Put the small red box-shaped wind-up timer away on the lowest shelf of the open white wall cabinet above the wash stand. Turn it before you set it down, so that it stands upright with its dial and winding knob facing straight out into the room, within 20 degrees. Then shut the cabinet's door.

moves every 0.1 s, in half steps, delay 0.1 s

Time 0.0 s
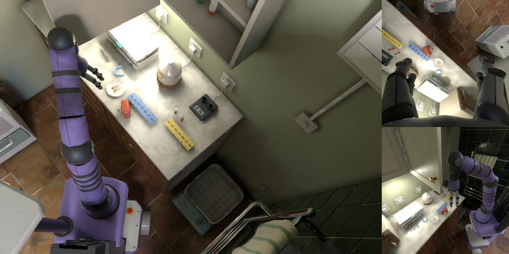C570 R430765384500600500400500506126t518426647i518574647m482574647r482426647e440745313

hold
R505510494504504500500t500506500i500494500m500494500r500506500
R513528485510508499500t500512500i500489500m500489500r500511500
R520544478516514497500t500511500i500489500m500489500r500511500
R524556480518522498500t500509499i500491499m500491499r500509499
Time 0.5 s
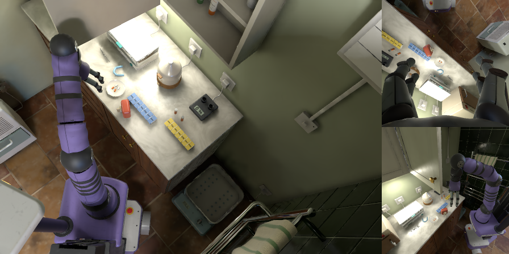C570 R433771381501600507401500512111t518437647i518563647m482563647r482437647e441743302

R524560484520528496500t500505502i500489502m500489502r500511502
R521558490520530496500t500496500i500499500m500499500r500501500
R519552494519530494500t500499500i500501500m500501500r500499500
R516550499517530493500t500501499
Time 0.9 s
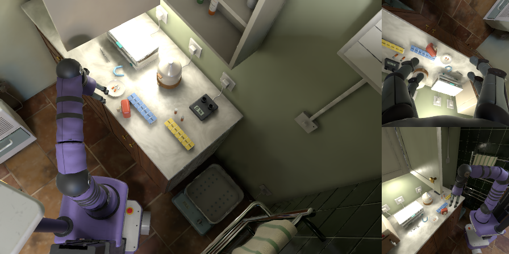C570 R438784379508598520406500534105t518438647i518558647m482558647r482442647e441741286

R514548503517530493500t500508501i500488501m500488501r500512501
R514546505517530492500t500520501i500470499m500470499r500530499
R511544507515532491500t500500499i500502499m500502499r500498499
R509544509513532491500
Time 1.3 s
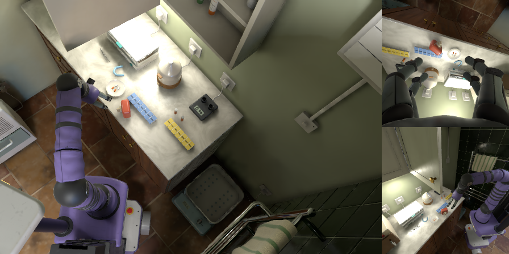C570 R441793381518594528415500553074t518452648i518541648m482541648r482459648e440741281

R509544511513530489500
R511546511513532487500
R511546511513532487500
R509546513511530487500
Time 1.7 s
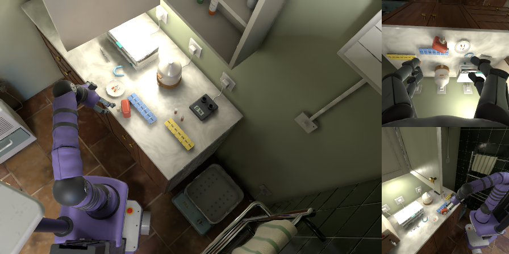C570 R444805383535588531433500574101t518442646i518558647m482558647r482442647e439741283

R507546515511530485500
R509546515511532485500
R509548515512530483500
R509550515510528481500
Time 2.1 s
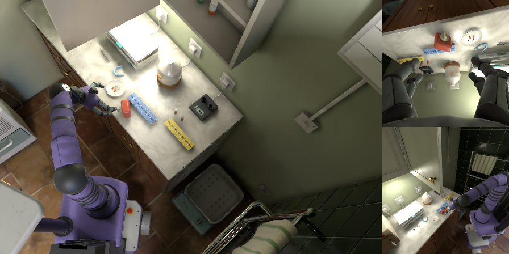C570 R446815387552580528452500588101t518442646i518558646m482558646r482442646e439742293

R509552515510528481500
R509554515510528479500
R511558513508524477500
R511560511508520475500
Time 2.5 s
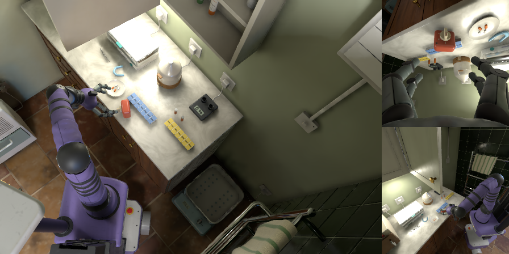C570 R449827390570569521471500596101t518442646i518558646m482558646r482442646e438745311

R512552505506516476500
R508542501504510482500
R506526501503506490500
hold
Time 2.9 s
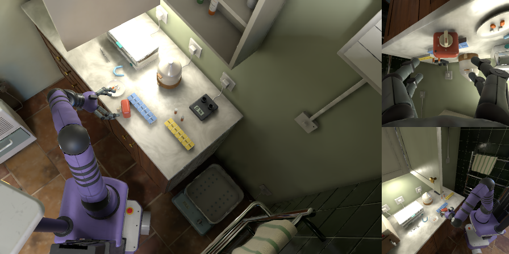C570 R451836391580558517480500598101t518442646i518558646m482558646r482442646e435750324

hold
hold
hold
R510514501t500504500i500496500m500496500r500504500
R522528504t500506500i500495500m500495500r500505500
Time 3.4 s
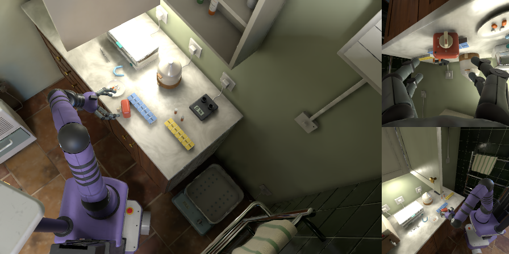C570 R451837391580558517480500598101t518442646i518558646m482558646r482442646e435750324

R529540509i500495500m500495500r500505500
R531544509i500495500m500495500r500505500
R532546507i500495500m500495500r500505500
R532542507t500501500i500494500m500494500r500506500
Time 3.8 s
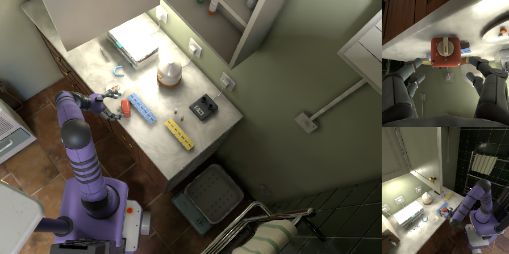C570 R458846392580557516480500598089t518447646i518552646m482552646r482448646e436753330

R524534506500500498500t500502500i500494500m500494500r500506500
R516524505t500503500i500495500m500495500r500505500
R510512503t500504500i500495500m500495500r500505500
Rt500504500i500495500m500495500r500505500
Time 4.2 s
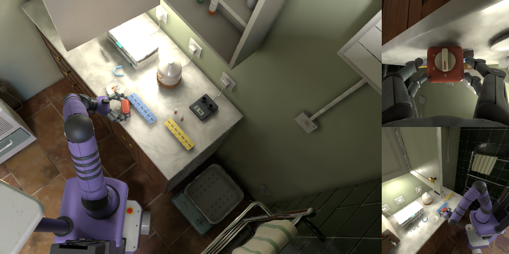C570 R463853394581557516480500598080t518450646i518546646m482546646r482454646e437755334

Rt500504500i500495500m500495500r500505500
Rt500504500i500499500m500499500r500501500
Rt500504500
Rt500505500
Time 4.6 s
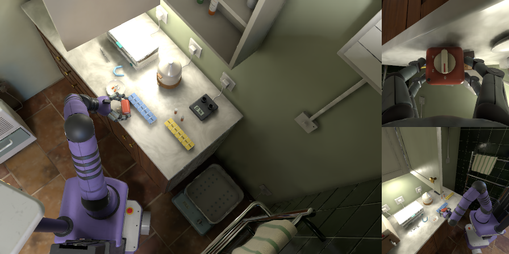C570 R463853394581557516480500598072t518456646i518544646m482544646r482456646e437755334

Ri500493500m500493500r500507500
Rt500514499i500477497m500477497r500523497
Rt500524496i500463492m500463492r500536492
Rt500527495i500460490m500460490r500540490
hold
Rm500462490
R500498498i500462490
R500492498e506492501
R500480500e506480501
R500466500e502468500
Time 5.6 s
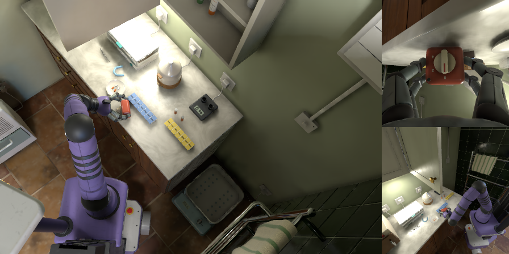C570 R463852394581557516480500598069t518457646i518542646m482542646r482457646e438753334

R498454500e500458496
R500446500e501454490
R500452500e501458492
R500462500e500462498
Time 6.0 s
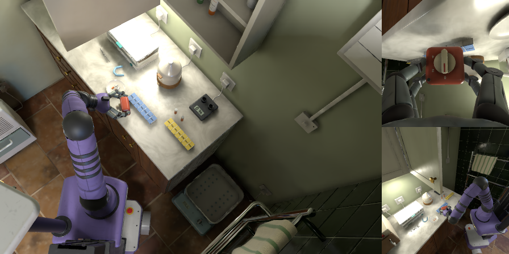C570 R463841394581557516480500598069t518457646i518542646m482542646r482457646e438744333

R500464500e500462500
R500464500e500462502
R498462498e500460500
R498458500e500460498
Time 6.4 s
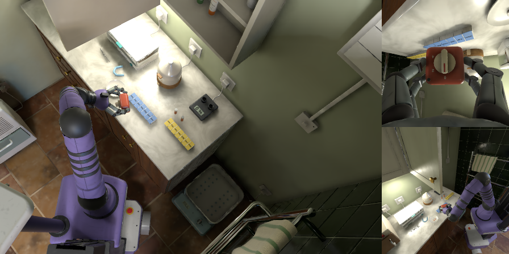C570 R463833394581557516480500598069t518457646i518542646m482542646r482457646e438735333

R500458500e500460498
R500460500e500460500
R500460500e500460500
R500462500e500460500
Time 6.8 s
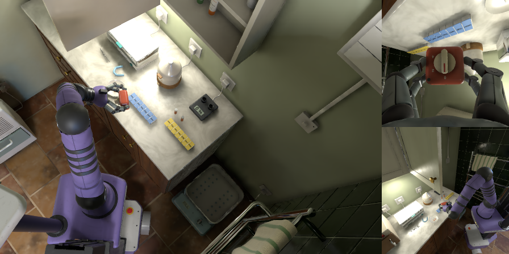C570 R463825394581557516480500598069t518457646i518542646m482542646r482457646e438729333

R500466498e500462502
R500476498e499468508
R500488500e499484506
hold
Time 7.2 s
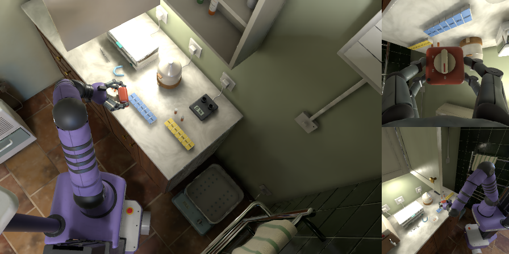C570 R463818394581557516480500598069t518457646i518542646m482542646r482457646e438720334

hold
hold
hold
R516480497500496502500
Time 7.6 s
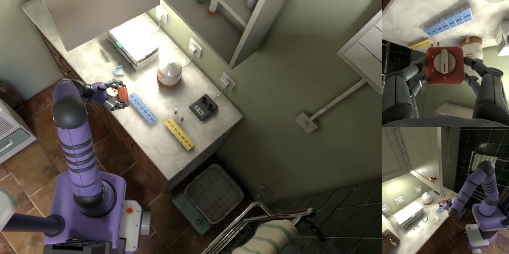C570 R463818394581557516480500598069t518457646i518542646m482542646r482457646e438720334

R533462493497492506500
R551444489497490508500
R561432490497486510500
R567426488497484510500
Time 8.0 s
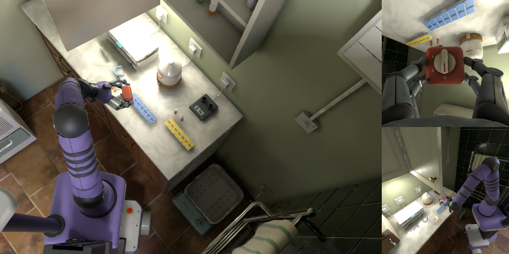C570 R471809392577561520474501596069t518457646i518542646m482542646r482457646e442713319

R570424486497484508500
R570426484497482506500
R572426484499480506500
R572428482500480504500
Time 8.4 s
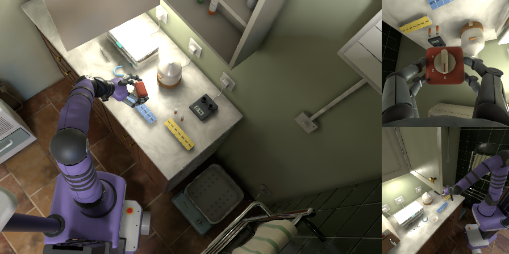C570 R487793390569566529461501592069t518457646i518542646m482542646r482457646e443707298

R574430483500478500500
R576432481502478496500
R576434479505478494500
R574438481505478492500
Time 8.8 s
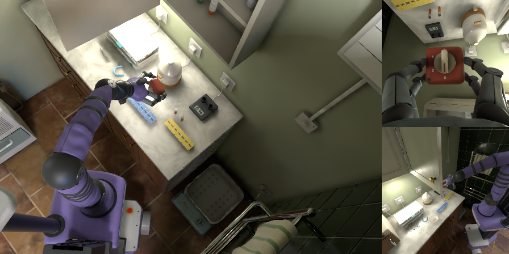C570 R503778386564565541446500584069t518457646i518542646m482542646r482457646e441707285

R570444482507478489500
R556458485507484491500
R539470490507488493500
R520484496
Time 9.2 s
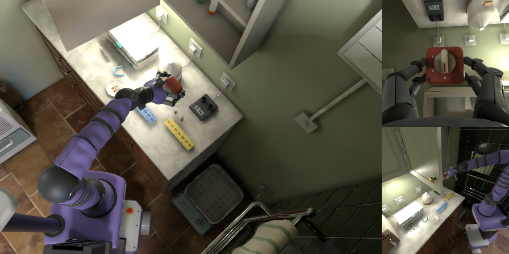C570 R517767383561559553435500576069t518457646i518542646m482542646r482457646e440707279

hold
hold
R505482507498500498500
R513462515
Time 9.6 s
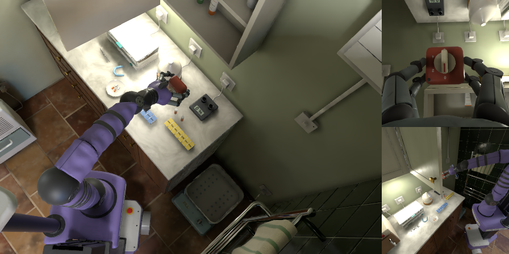C570 R519766383561558555433500574069t518457646i518542646m482542646r482457646e441707280

R518442526
R523428532
R527418537
R529414539
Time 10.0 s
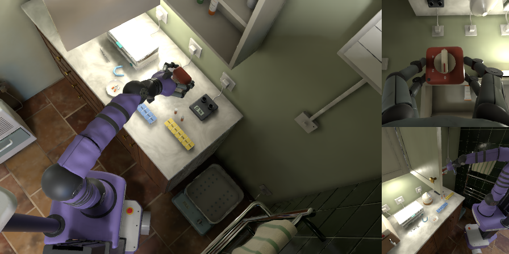C570 R524752389561558554433501574069t518457646i518542646m482542646r482457646e444707285

R529414539
R532416541
R542424548
R549438555502500498500
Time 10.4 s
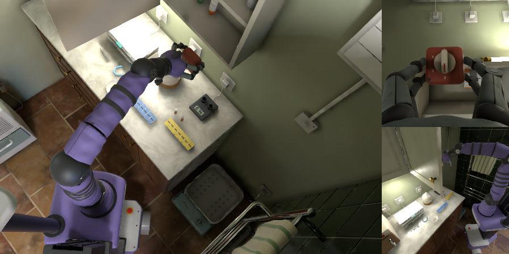C570 R530733398561558554433501574069t518457646i518542646m482542646r482457646e448708297

R561460560
R567478560
R565492556
R558500549
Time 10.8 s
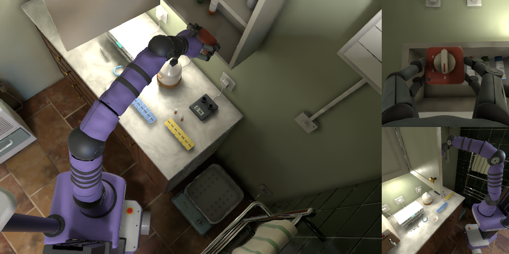C570 R544726412561558554433501574069t518457646i518542646m482542646r482457646e458713316

R550502543
R545502538
R539504534
R531508529
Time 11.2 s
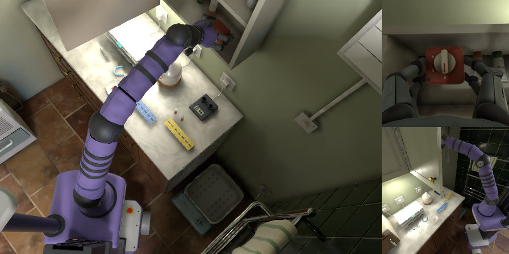C570 R555727421561557555433501574069t518457646i518542646m482542646r482457646e468721328

R524510522
R519510516
R509508507
R502502500
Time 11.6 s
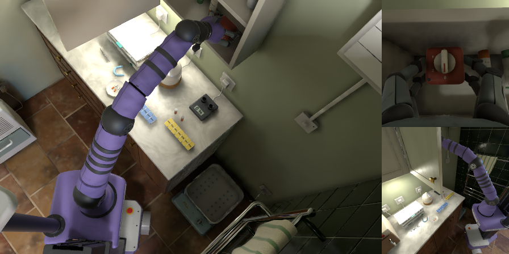C570 R560729426561557555433501574069t518457646i518542646m482542646r482457646e472725332

hold
hold
hold
R498500500
R500504500
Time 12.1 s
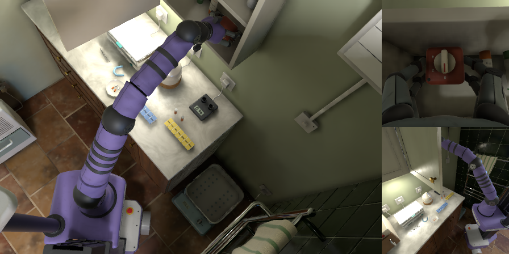C570 R560730426561557555433500574069t518457646i518542646m482542646r482457646e472725332

R500506500
R500504498
R498506498
R500510500
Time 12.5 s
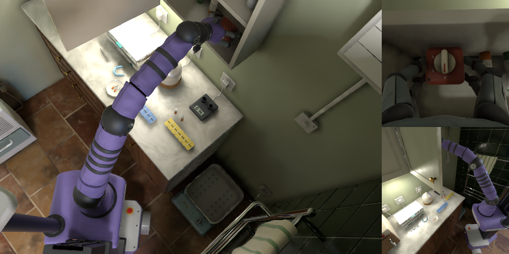C570 R560731426561557555433500574069t518457646i518542646m482542646r482457646e472724332

R500498500500500500500
hold
hold
hold
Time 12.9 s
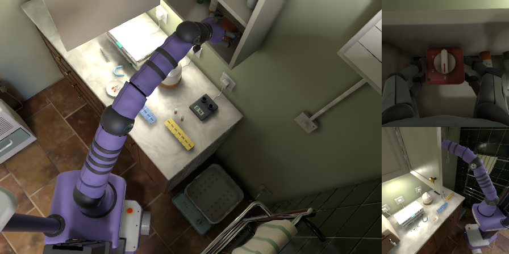C570 R560730426561557555433500574069t518457646i518542646m482542646r482457646e472725332

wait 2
R500500500t500520497i500470494m500470494r500530494
Rt500507499i500490499m500490499r500511499
Rt500499500i500501500m500501500r500499500
Rt500499500i500501500m500501500r500499500
Rt500498500i500501500m500501500r500499500
Rt500498500i500502500m500502500r500498500
Rt500496500i500505500m500505500r500496500
Rt500497500
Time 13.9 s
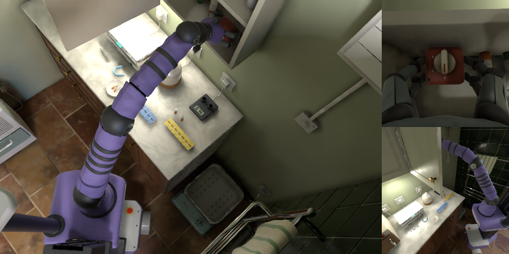C570 R560731426561556555433500574075t518454646i518544646m482544646r482454646e472725332

Rt500499500i500503500m500503500r500498500
hold
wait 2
R485498487t500495500i500505500m500505500r500495500
R469496471t500489500i500511500m500511500r500490500
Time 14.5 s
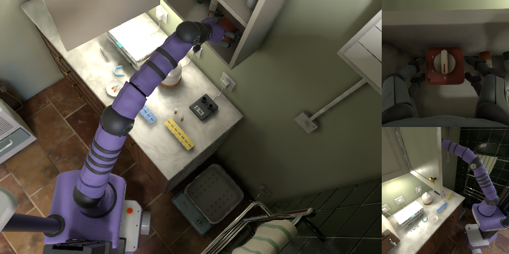C570 R560731426561557555433500574081t518452646i518548647m482548647r482451646e470723330

R450494453502500498500t500485500i500515500m500515500r500485500
R437498442t500485500i500517500m500517500r500483500
R426498433502500498500t500485500i500516500m500516500r500484500
R420496430502502498500
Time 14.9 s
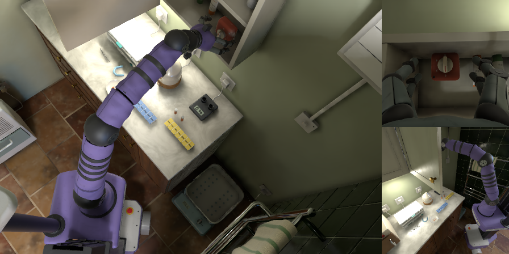C570 R548730415562555556433500574117t518434647i518567647m482566647r482433647e456712313

R416498434502502498500
R411502442502502496500t500498500
R404504451502506496500
R401506459502508496500
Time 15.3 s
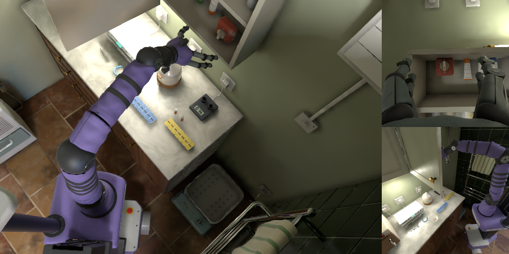C570 R528730401565551557434500575126t518426646i518574647m482574647r482426647e446707292

R401506465502508496500
R398506469504508496500
R398508469505510494500
R398508471503508494500
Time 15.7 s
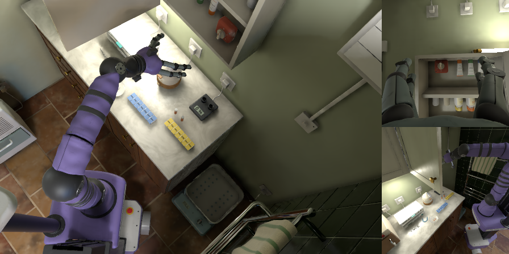C570 R509731394569547555438500579126t518425646i518574647m482574647r482426647e443707280

R398508471503506494500
R398510469505506494500
R398510469505504494500
R396508468505502494500
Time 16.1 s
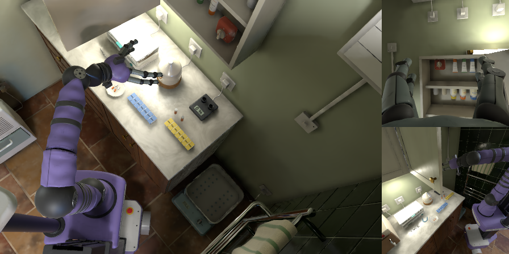C570 R483733386575541553442500582126t518425647i518574647m482574647r482426647e439708269

R399508467505502492500
R399510467505502492500
R398510469505500492500
R398510471505498492500
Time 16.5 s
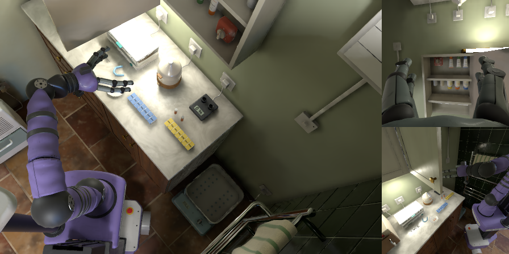C570 R463734379577534553443500582126t518425647i518574647m482574647r482426647e438709266

R398510473505498492500
R397510481505498492500
R398510495505498492500
R405508509505498492500
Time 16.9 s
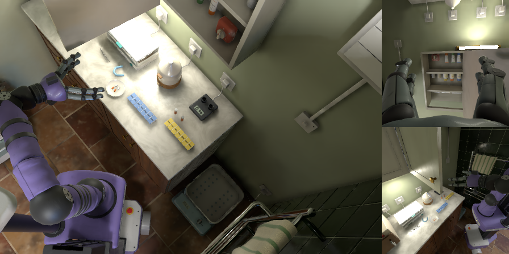C570 R438736373578525557441500581126t518425647i518574647m482574647r482426647e437708273

R419506529503500494500
R434504546502502496500
R451504556502502496500
R468504559502504496500
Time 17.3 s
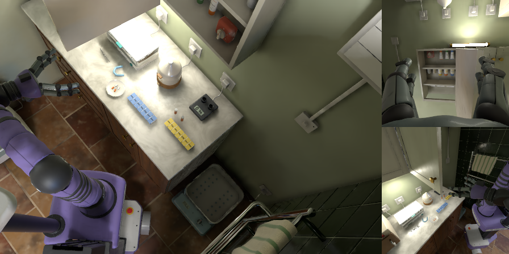C570 R420737380579521557441500581126t518425647i518574647m482574647r482426647e434707296

R493502560
R511502559502502496500
R534500547502502496500
R547500538
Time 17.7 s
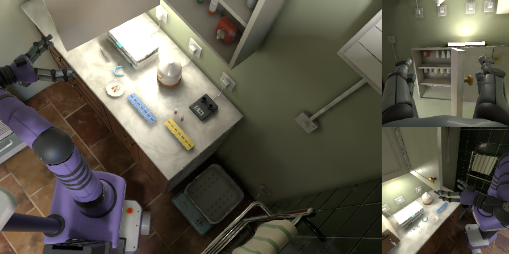C570 R419737391581518556444500583126t518425647i518574647m482574647r482426647e433709307

R550498527502500498500
R542500520
R525500510
R508500503500500500500
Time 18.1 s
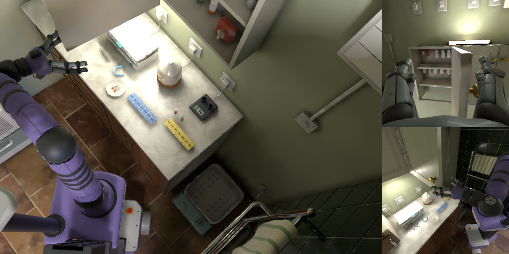C570 R430737398582516555444500583126t518425647i518574647m482574647r482426647e435709306

R500500498
hold
R502500496
R509500487500502500500
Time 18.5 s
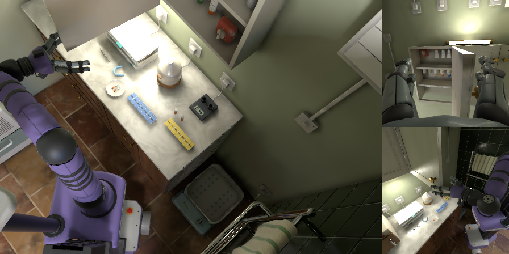C570 R430737398582516555444500583126t518425647i518574647m482574647r482426647e435709305

R516500475
R526500460500502498500
R535500449500504498500
R544498440500506500500
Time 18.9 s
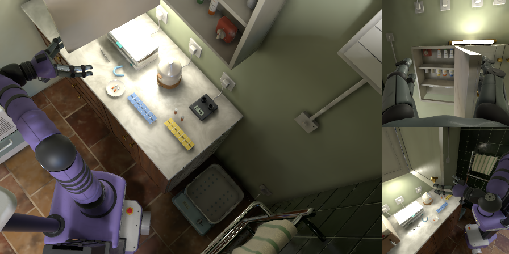C570 R435738392583515554446500584126t518425647i518574647m482575647r482426647e436707295

R552498434500508502500
R563498429498510502500
R571498428498512502500
R579500431500512502500
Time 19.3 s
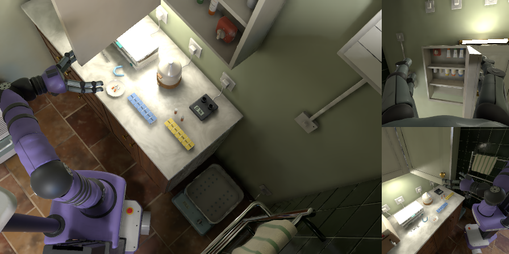C570 R448737377586516548451500587126t518425647i518574647m482575646r482426647e436707275

R584500435500510502500
R589498444500510502500
R593498450500510502500
R596500459498510500500
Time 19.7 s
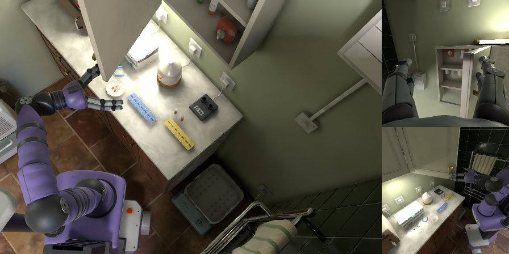C570 R467737363589517542458500591126t518425647i518574647m482575646r482426647e435711257

R600500463498510500500
R601498471500508502500
R602498479500506502500
R606500488500508500500
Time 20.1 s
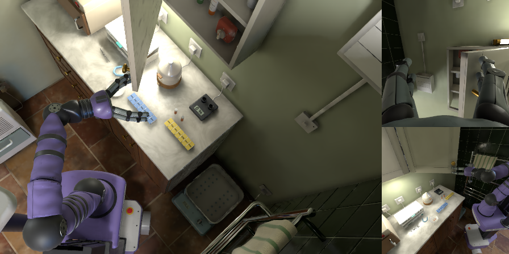C570 R487737356591518536463500593126t518425647i518574647m482575646r482426647e434713252

R607500496500508500500
R606498506500506500500
R605498512500504500500
R603500519500504500500
